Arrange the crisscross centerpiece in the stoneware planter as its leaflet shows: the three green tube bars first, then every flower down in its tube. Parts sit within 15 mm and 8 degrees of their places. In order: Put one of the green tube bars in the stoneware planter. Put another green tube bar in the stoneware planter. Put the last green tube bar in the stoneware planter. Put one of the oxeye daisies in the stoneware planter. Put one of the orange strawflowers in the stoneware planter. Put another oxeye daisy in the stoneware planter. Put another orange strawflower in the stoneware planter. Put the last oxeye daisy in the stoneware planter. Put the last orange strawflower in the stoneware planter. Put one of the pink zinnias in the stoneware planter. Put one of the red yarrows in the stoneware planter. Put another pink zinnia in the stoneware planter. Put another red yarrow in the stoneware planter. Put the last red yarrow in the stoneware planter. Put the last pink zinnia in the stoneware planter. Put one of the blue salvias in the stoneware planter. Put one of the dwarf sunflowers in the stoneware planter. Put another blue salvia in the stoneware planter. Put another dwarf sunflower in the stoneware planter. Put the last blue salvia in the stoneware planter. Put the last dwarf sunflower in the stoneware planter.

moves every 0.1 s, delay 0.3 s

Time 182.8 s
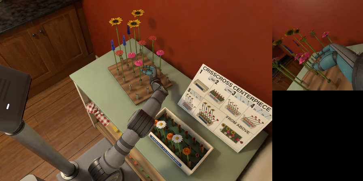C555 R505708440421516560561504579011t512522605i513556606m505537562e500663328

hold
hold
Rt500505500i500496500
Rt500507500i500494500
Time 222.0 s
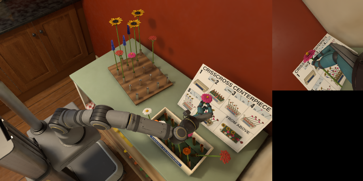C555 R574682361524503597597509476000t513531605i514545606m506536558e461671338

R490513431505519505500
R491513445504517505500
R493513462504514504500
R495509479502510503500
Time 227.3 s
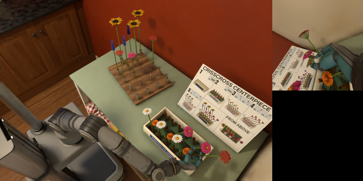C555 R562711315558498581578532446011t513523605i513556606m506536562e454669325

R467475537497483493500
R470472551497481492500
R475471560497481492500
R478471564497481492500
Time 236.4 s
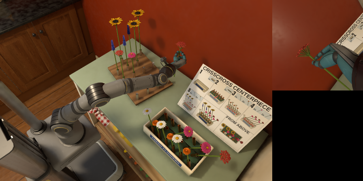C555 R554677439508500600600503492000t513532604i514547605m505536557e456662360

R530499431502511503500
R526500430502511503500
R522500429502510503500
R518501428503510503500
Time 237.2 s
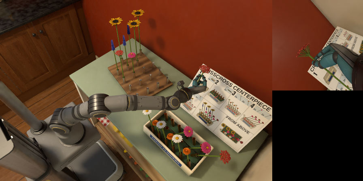C555 R575676394532495595594511469000t513532604i514547605m505536557e458665349

R493505426502507503500
R489506426503507503500
R486507427503507503500
R485508427503508504500
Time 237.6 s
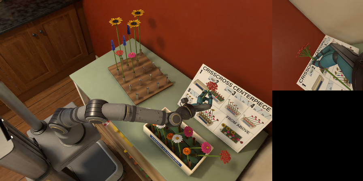C555 R576677370540494592591515461000t513532604i514547605m505536557e457664342

R484509429504510505500
R484509433504514506500
R485510440505517507500
R487509452505520508500
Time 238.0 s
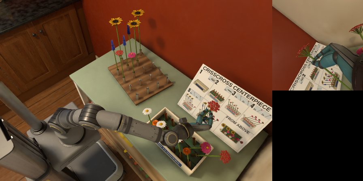C555 R572679346547493588587519455000t513532604i514547605m505536557e453662335

R489509466506520508500
R492507481505518507500
R495505491504515506500
R498503498502510504500
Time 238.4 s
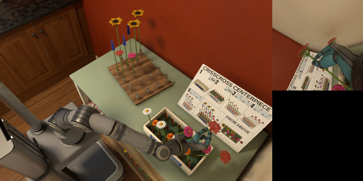C555 R568682327563492577576528441000t513532604i514547605m505536557e448659332

hold
R500501501
hold
hold
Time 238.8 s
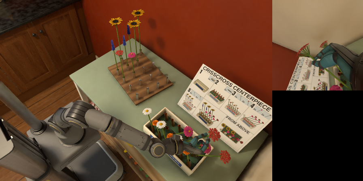C555 R567684323575493566564535431000t513532604i514547605m505536557e445655334

hold
hold
hold
R500500502
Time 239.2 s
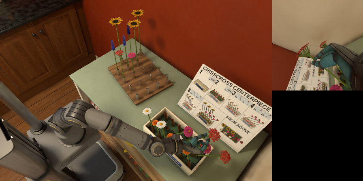C555 R567684323575494565563536431000t513532604i514547605m505536557e444654334

hold
hold
hold
hold
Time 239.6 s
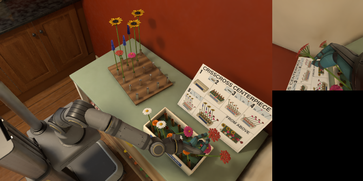C555 R567684323575494565563535431000t513532604i514547605m505536557e444654334

R500505503501499502500
R499511505502499504500
R498517506502499504500
R497519506
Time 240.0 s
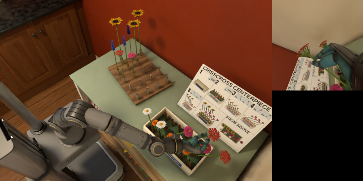C555 R567684324575494565563535431000t513532604i514547605m505536557e444654334

R496519506
R496518506
R495517506
R495518506
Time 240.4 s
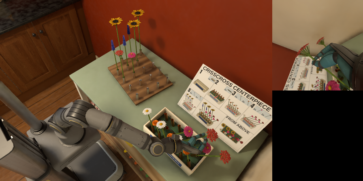C555 R566689325575495566562539432000t513532604i514547605m505536557e445655334

R495520506
R495523506
R494524507
R494522507
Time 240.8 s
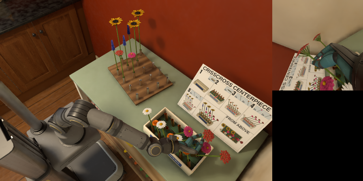C555 R565695327575495566562539432000t513532604i514547605m505536557e445655335

R496515505
R498508503
hold
R500501501
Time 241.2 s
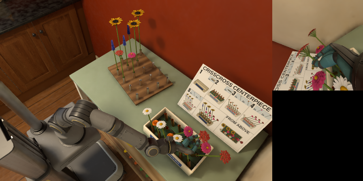C555 R563702329575495566562539432000t513532604i514547605m505536557e447656335

hold
hold
Rt501502500i500498500
Rt499500500i500499500
Rt500499500i500501500
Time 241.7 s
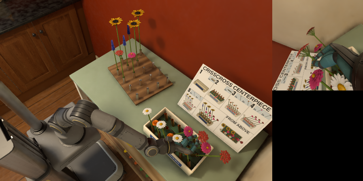C555 R563704329575495566562539432000t513532604i514547605m505536557e447656335

Rt500498500i500502500
Rt501498500i500503500
Rt501497500i500503500
Rt500496500i499504500m500500502
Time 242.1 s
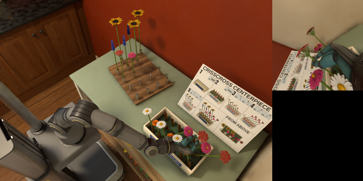C555 R563704329575495566562539432000t513531605i514547606m505536557e447656335

Rt499496500
Ri499503500m500501503
Rm500500502
Rm500500502
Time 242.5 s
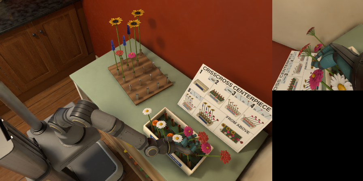C555 R563704329575495566562539432003t514528605i514551605m505536558e447656335

Rm500500502
R497500497
R490500492
R483500484e489494492
R476499479
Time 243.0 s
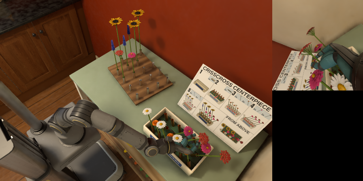C555 R563704329575495566562539432007t513525605i513554605m506537561e447656335

R475494478t500497500i500502500
R477486480
R479471482i500502500
R478456480
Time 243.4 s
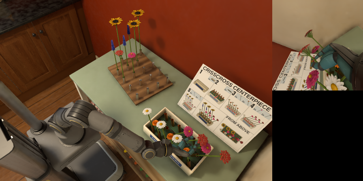C555 R558704325575495566562539432007t513525605i513554605m506537562e445655334

R475445477
R472438475
R471436474
R471434474
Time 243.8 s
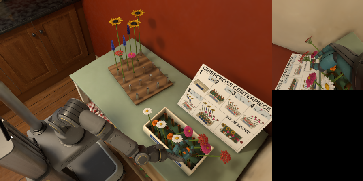C555 R551697319575495566562539432011t513522605i513556605m506537562e438650334

R472437474
R474441473500502501500
R478453471499505501500
R484468469498510501500
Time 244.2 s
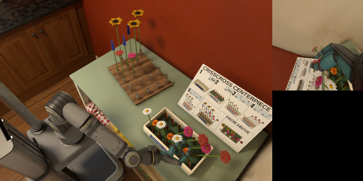C555 R543680312575495566562539432011t513522605i513556605m506537562e428644337

R490485466497515502500
R495496462496520503500
R497503459495523503500
R498504457494524503500
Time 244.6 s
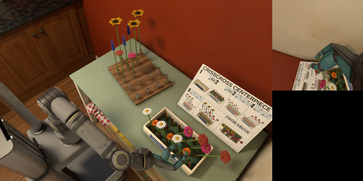C555 R535661301578496563559539429011t513522605i513556605m506537562e422642340

R498505461495523503500
R499504468496519503500
R499503478497514502500
R500502488
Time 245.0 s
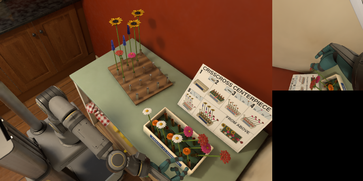C555 R533661288590501544540537416012t513522605i513556605m506537562e421642341

hold
R501500499
hold
hold
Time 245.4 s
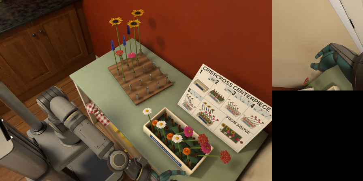C555 R533662279596505527524534409012t513522605i513556605m506537562e422642340

R501500501
R502502504500500501500
R506506511501500502500
R511512522501500503500
R518519536502500505500
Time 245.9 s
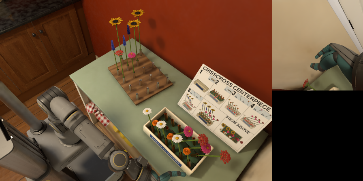C555 R533662278596505526523534409012t513522605i513556605m506537562e422642340

R522527550502500506500
R524533565502499508500
R523539579501499509500
R519542592499499510500
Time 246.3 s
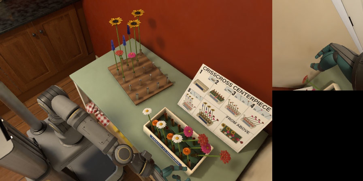C555 R536665283596508526522535409012t513522605i513556605m506537562e422642341

R512545603497498510500e499498521
R502545610494498510500e497498523
R490543615491497508500e494498523
R478538615489496505500e491498521
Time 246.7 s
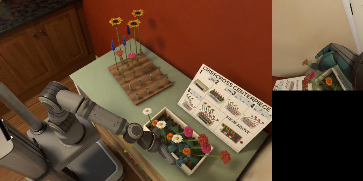C555 R543676306595516527519539410012t513522605i513556605m506537562e422641345

R467532614487494502500
R457525610485493498500
R449517603484491494500
R442510594484490491500
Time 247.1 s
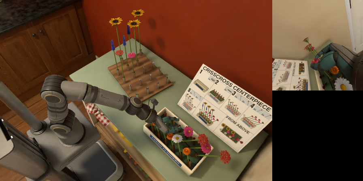C555 R541690341592527528518533407012t513522605i513556605m506537562e421641352

R438503585486488487500
R435498575488487485500
R436494565490486483500
R439491554492486483500
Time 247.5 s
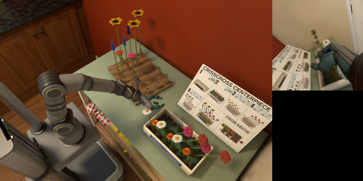C555 R524697378591527532529514405012t513522605i513556605m506537562e417640357

R444490544494487484500
R451490535496488486500
R460491527497490488500
R470493519498492491500
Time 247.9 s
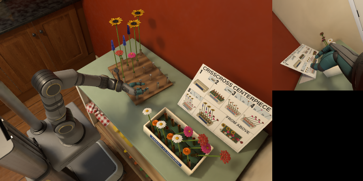C555 R504695398589515543543497410012t513522605i513556605m506537562e412640359

R481495511499495494500
hold
R497499502
hold
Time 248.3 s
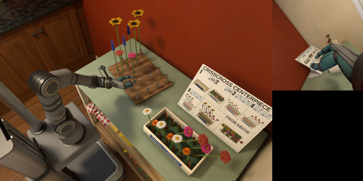C555 R490692407585505552552488415012t513522605i513556605m506537562e409639359

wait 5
R501500499
hold
hold
hold
R495502506
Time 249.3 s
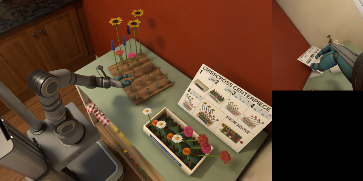C555 R489692408585504553553487416012t513522605i513556605m506537562e409639359

R488504514
R476507527500501500500
R468510536
R461512544
R458514547
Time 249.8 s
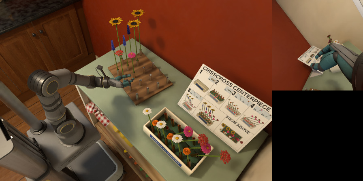C555 R487692409585504553553487416012t513522605i513556605m506537562e409639359

R456514549
R457515549500499500500
R461514549
R467513546
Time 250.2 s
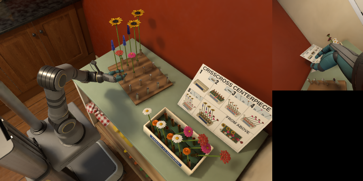C555 R476695422585504552552487416012t513522605i513556605m506537562e415641368

R480510539e503519534
R491507530500499499500e500514524
R499504518
hold
